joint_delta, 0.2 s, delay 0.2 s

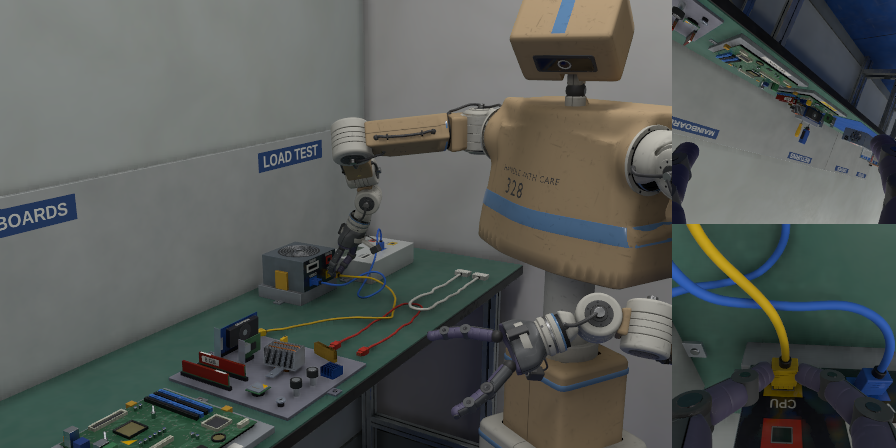R joints 89 22 122 109 49 -34 116, 219 -642 66, 22 -37 -90, 86 51 0, 13, tips 0 -15 145, 0 15 146. L joints -8 15 10 126 -47 -33 -28, 441 215 188, 83 -43 -35, 27 87 -42, 126, tips 0 75 146, 0 -74 147. Torso joints 578. Base. Camera 1032 1083 689, -41 -88 -25, -90 43 -2

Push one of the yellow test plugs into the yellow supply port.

R497503501486494506510487t500530483i500459472 L501500500499500500500500 B500500500
